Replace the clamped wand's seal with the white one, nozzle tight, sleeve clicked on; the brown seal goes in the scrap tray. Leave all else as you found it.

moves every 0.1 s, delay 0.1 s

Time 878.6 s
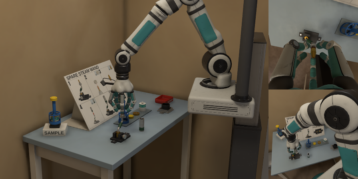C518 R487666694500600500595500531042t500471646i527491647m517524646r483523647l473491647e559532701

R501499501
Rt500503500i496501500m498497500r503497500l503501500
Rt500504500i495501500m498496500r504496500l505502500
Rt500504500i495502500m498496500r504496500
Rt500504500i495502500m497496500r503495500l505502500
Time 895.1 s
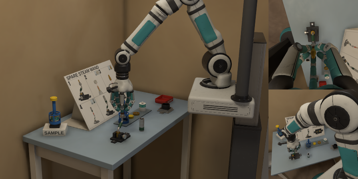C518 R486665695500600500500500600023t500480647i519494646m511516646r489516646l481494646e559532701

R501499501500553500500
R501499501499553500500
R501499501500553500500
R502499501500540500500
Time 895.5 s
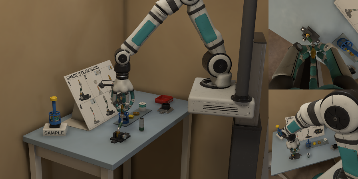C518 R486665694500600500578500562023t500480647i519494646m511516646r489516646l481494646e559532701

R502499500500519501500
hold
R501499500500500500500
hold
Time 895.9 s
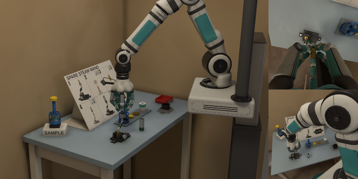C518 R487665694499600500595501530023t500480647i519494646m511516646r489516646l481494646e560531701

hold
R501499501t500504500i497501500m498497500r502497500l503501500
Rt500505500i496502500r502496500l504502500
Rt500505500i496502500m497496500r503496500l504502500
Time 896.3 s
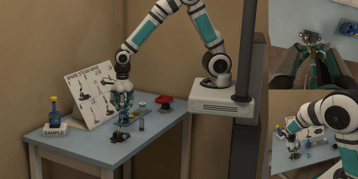C518 R486665694500600500595500531020t500482647i518494647m511515646r489515647l482494647e559531701

Rt500505500i495502500m497496500r503496500l505502500
Rt500501500i495501500m497496500r503496500l505501500
Ri499500500m501500500r500499500l505501500
Rt500506497i494502496m496494496r504494496l506502496
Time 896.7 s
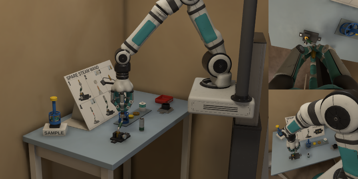C518 R486665694500600500595500531014t500485648i515495648m509513648r491512648l486495648e560531701

Rt500513494i486505491m491487491r509488491l514505491
Rt500516491i480507487m487483487r512483487l519506487
Rt500512493i484506490m490486490r510487490l515505490
R502499501500486500500
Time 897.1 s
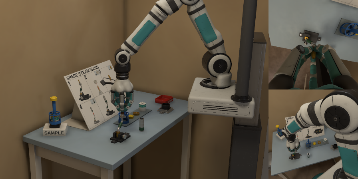C518 R486665694500600500595500531012t500487647i514495646m508512647r492511646l487496646e559532701

R502499501500465500500i485505491
R501499501500451500500
R501499501500447500500t500513492i483506489m490484488r510485489l516505489
R501499501500446500500t500516491i480507487m488481486r512483487l520506487
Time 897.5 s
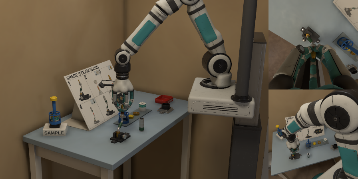C518 R486665694500600500567500575012t500486647i514495646m508512646r492511646l487496646e559532701

R501499501500446500500t500516490i479508486m488481485r513482485l520506486
R501499501500447500500
R501498501500447500500
R501498501500446500500r513482486
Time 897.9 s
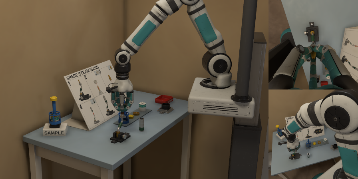C518 R486665694500600500503500600011t500487647i513496646m508512646r492511646l487496646e559532701

R501499500500446500500
R501498500500446500500
R501498501500446500500
R501499501500446500500
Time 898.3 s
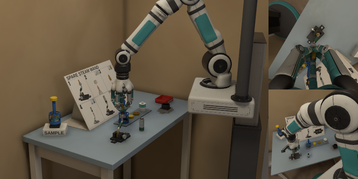C518 R486665695500600500424500565011t500487646i513496646m507512646r492511646l487496646e560531701

R501499500500447500500
R501498500500447500500
R501498500500446500500
R501499500500446500500i480507486m489480486l520507486
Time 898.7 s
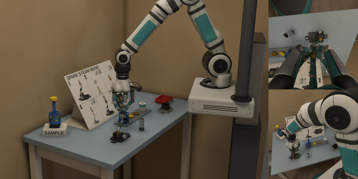C518 R486665695500600500400500491011t500487646i513496646m507512646r492511646l487496646e560531701

R501499500500446500500
R501498500500447500500
R501498500500447500500
R501499500500446500500
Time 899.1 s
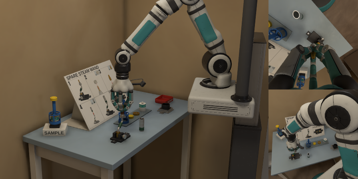C518 R486665695500600500436500423011t500487647i513496646m507512646r492511646l487496646e560531701

R502498500500446500500
R502498500500446500500
R501498500500446500500
R502497500500447500500
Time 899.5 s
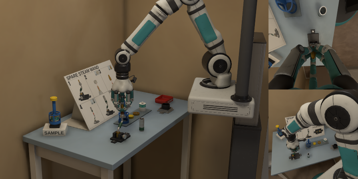C518 R486665694500600500511500401011t500486647i513495646m507511646r492511646l487496646e560531701

R502497501500447500500
R502497501500446500500
R502496501500446500500
R501496501500446500500
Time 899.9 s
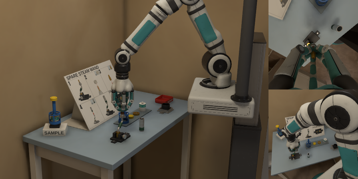C518 R486665694500600500579500438011t500486647i513495646m508511646r492511646l487496646e560531701

R501496501500453500500
R502496501500473500500
Ri481508486m490480485r514483485l521506486
hold
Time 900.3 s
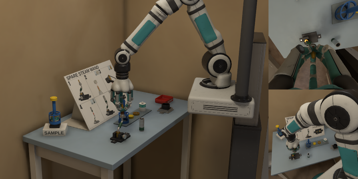C518 R486665694500600500599500487011t500486647i513495646m508511646r492511646l487496646e560531701

hold
R501496501t500511494i487506492m493487492r509488492l514504492
R501495501t500503498i497502498m498497498r502497498l503501498
Rt500499500i501500500m500501500r499500500l499500500
R501496501500503501500r499500500
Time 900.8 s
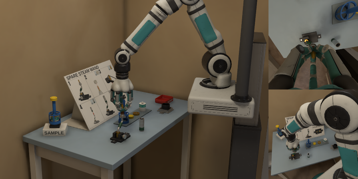C518 R486665694500600500599500487012t500486647i514495646m508512647r492511647l487496646e560531701

R501496501500522501500t500500499m500500499r500500499l500500499
R502498501500542500500t500499499i500500499m500500499r500500499l500500499
R501499500500552500500t500497499i503499499m502502499r499502499l497499499
R501500500500553500500t500496499i504498499m503504499r498503499l496499499
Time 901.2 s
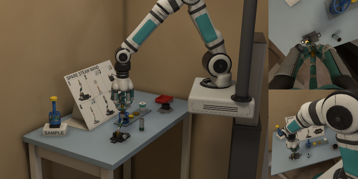C518 R486664695500600500590500457016t500484647i515495646m509513646r490513647l484496646e560531701

R501500501499553500500t500497500i504499500m502503500
R502500501499554500500i502500501l498499501
R502499501500554500500r499501501
R501499500500554500500
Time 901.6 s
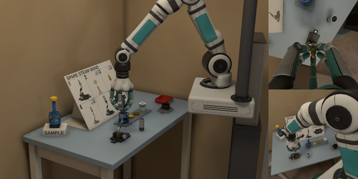C518 R486664694500600500533500406023t500480646i519494646m511516646r489515646l481495646e560531701

R501499500500554500500
R501499501500553500500
R501499501500553500500
R501499501500554500500
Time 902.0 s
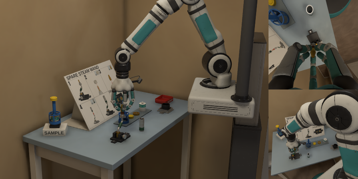C518 R486664694500600500456500410024t500480646i519494646m511516646r488516647l481494647e560531701

R501500501500544500500
R501500501500523500500
hold
hold
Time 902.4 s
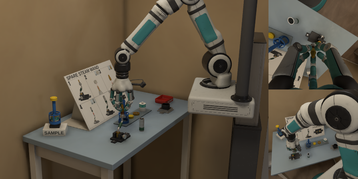C518 R486664694500600500413500451024t500480646i519494646m511516646r488516647l481494647e560531701

Rt500501500i499500500m500499500r501499500l501500500
Rt500504500i496501500m498497500r503496500l505501500
Rt500504500
Rt500504500i495501500m498496500r503496500l505501500
Rt500504500i495501500m498496500r504495500l505502500
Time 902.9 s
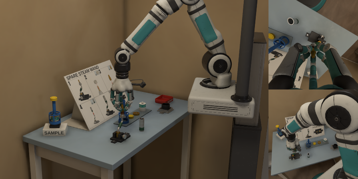C518 R486664695500600500413500451018t500483646i517495647m510515646r490514647l484495647e560531701

Rt500501500i495502500m498496500l505502500
Ri498501499m499499500r502498499l502501499
R502499500t500506496i491503494m495493495r506492493l509503494
Rt500513493i483506488m490487489r511485488l517505488
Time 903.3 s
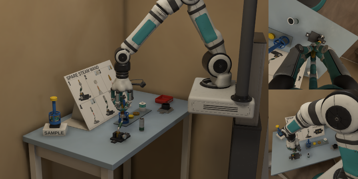C518 R486664695500600500413500451015t500484647i515495648m509513647r491512648l486495648e560531701

Rt500516490i478507484m487482485r515480483l523507484
R501498501500498500500t500515491
R501498501500480500500i480507486m488483487
R501498501500459500500
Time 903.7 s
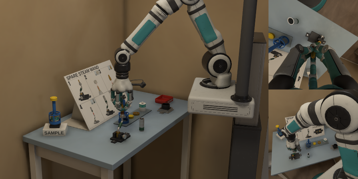C518 R486664694500600500415500447011t500486646i513496646m508511645r492511647l487496646e560531701

R501498501499449500500l522506485
R501497501499447500500
R501497500500446500500
R501497500500446501500
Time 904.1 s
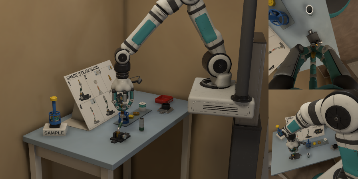C518 R486664694500600500464500407011t500486646i513496646m508511646r492511647l487496646e560531701

R501497501500446500500
R501496501500447500500
R501496500500447500500
R502496500500446500500
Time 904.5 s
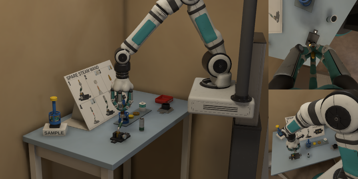C518 R486664694500600500550500413011t500486646i513496646m508511645r492511646l487496646e560531701

R502498501500446500500
R501498501500446500500
R501498501500455500500
R501499501500475500500
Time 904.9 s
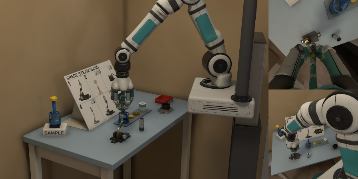C518 R486663694500600500594500466011t500486646i513496646m508511645r492511646l487496646e561531701

hold
hold
R499492500
R495487498
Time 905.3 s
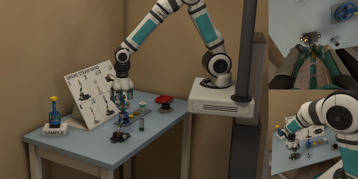C518 R486663695500600500599500487011t500486646i513496646m508511645r492511646l487496646e560531701

R482488493
R469492489
R458496485i480506487m488484487l522505485
R454500483
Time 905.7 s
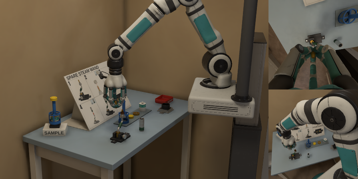C518 R476659691500600500599500487011t500486646i513496646m508511645r492511646l487496646e557533700

R455511484499501501500
R460522485499502501500
R470535489500502501500
R480544493500503501500
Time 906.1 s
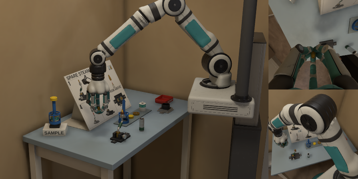C518 R459664685501600500599499486011t500486646i513495646m508511645r492511646l487496646e542543697

R489550497500503501500
R495551499500503501500
R500546500
R501538500499501501500
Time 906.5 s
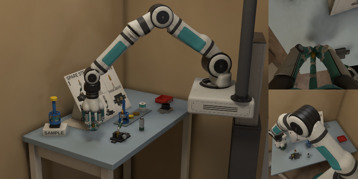C518 R452687682501600501598500481011t500486646i513495646m508511645r492511646l487496646e529556694

R501527500
R502517501
R502508501
hold
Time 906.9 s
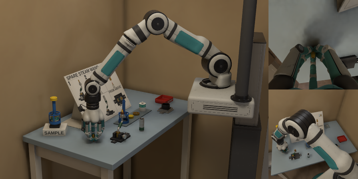C518 R453698682500600500598500481011t500486646i513495646m508511645r492511646l487496646e524563693

hold
Rt500507496i490504494m494491494r507490493l512502493
R501499501t500501500i499500500m500499500r500499500l501500500
Rt500499500i501500500m500501500r500501500l499500500
Rm500501500r500501500
Rt500499499i500500499r500500499l500500499
Ri501500499m500501499r500500499l499500499
Rt500495499i505498499m503504499r497504499l495498499
Rt500491500i509497500m506507500r494508499l491497500
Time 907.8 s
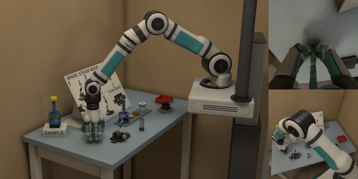C518 R452698682500600500598500481016t500484646i515495646m509513646r491512647l485495646e524563693

Rt500492501r494508500
Rt500496501i505499501m503504501r497505501l495498501
R501495500m501501501l499499501
R501488500
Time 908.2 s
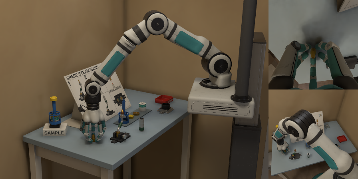C518 R453698682500600500598500481031t500476646i522492646m514519646r486519646l477493646e524563693

R501479501500501500500
R501469501500503500500r500499500
R501460501500505500500
R503453501500507500500
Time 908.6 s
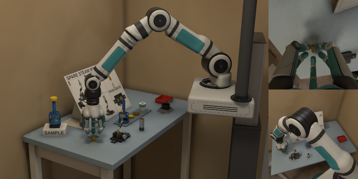C518 R452690682500600500598500479033t500476646i523493646m514519646r486520647l477492647e527558694

R507449503500510500500
R511448505500511499500
R519453507500512499500
R528460511500513500500
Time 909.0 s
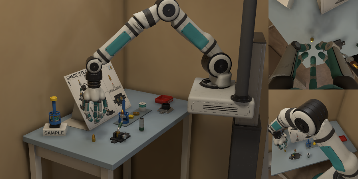C518 R454672683499600500595501468032t500476646i523493646m514519646r485519647l477492647e537547696

R537472514500514500500
R545485517500514499500
R548497518500514499500
R548503518500513500500
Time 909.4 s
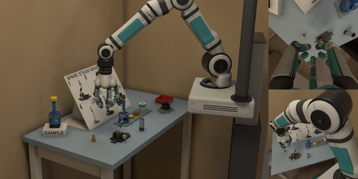C518 R470657688500600500585500448032t500476646i523493646m514519646r485519647l477492647e553535699

R540512515500511500500
R525523509500508499500
R510527504500505499500
R503522502
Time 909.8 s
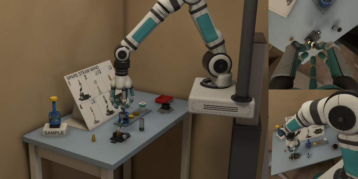C518 R486663694500600500576500434032t500476646i523493646m514519646r485519647l477492647e561531701

R502513501
R502505501
hold
hold
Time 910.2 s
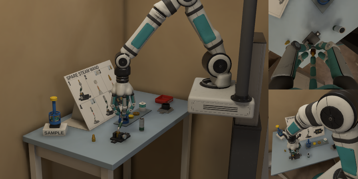C518 R487669694500600500574500433032t500476646i523493646m514519646r485519647l477492647e557533701

Rt500501500i499500500m499499500r501499500l502501500
Rt500504500i496501500m497496500r503496500l505502500
Rl505502500
Rt500504500i496501500m497496500r504496500l506502500
Rt500504500i496501500m497496500r504496500l506502499
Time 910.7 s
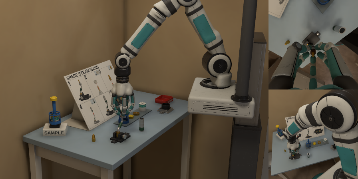C518 R487669694500600500574500433025t500479646i520493646m512516647r488516647l481494647e557533701

Rt500504500i496501500m497496500r503496500l506502499
Rt500504500i496502500m497496500r503495500l506502500
Rt500504500i495502500m497496500r503495500l505502500
Rt500504500i495502500m497496499r504495499l500500499
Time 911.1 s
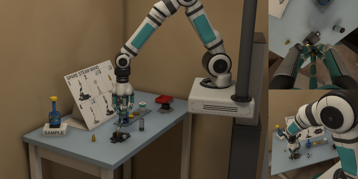C518 R486669694500600500574500433015t500484646i516495647m509513647r491512647l486496648e557533701

Rt500501500i499500500m499498499r501498499l502501499
Rt500504497i494502496m495494495r505494495l509503495
Rt500507495i490503493m493490493r507490492l515504493
R501498501
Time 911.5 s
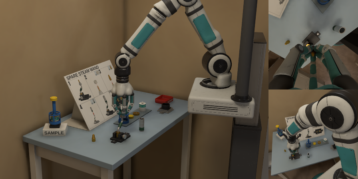C518 R487669694500600500574500433012t500485647i515495647m508511647r492511647l487496647e557533701

R501491501t500507496r507491494l513504493
R502483502500501501500i491504495
R505476509500504502500
R510474518500507504500t500507496i490504494r507490493l514503492
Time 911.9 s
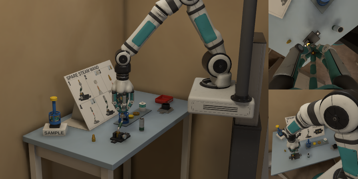C518 R486666694499600500574500433011t500485646i514495646m508511646r493510647l487496647e559532701

R515481530500511507500t500508496i489504494m493489493r508488492l516503491
R519492537499514509500t500507497i491504495m494491495r506491494l513503493
R519498539499515511500
R519500538500515511500t500508496i489504494m493490493r507490493l514504492
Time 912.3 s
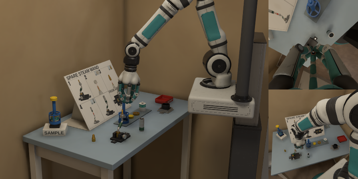C518 R493659708488599500560507421011t500485646i514495646m508511647r493510647l488496647e572527705

R519500536501515511500t500509495i487505493m492488492r508489492l516504491
R518499535501516510500t500510494i486505492m491487491r509487491l517504490
R518499537500517506500m492487491
R519499540499518501500
